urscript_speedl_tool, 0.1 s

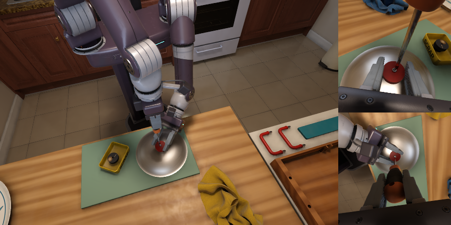R -66 453 305, 0 100 0, 23 0 -97, 32. L -68 623 302, -44 51 -74, -86 0 51, 40. Base. Camera 693, -4 81 59, 100 5 0

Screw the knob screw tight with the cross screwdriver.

speedl(in_tool([0.000, -0.009, 0.001, 0.00, -0.01, -2.17]), a=5) # right
rq_move(255) # right
speedl(in_tool([0.000, 0.000, 0.000, 0.00, 0.00, 0.00]), a=5) # left
rq_move(173) # left
set_base([0.000, 0.000, 0.00])
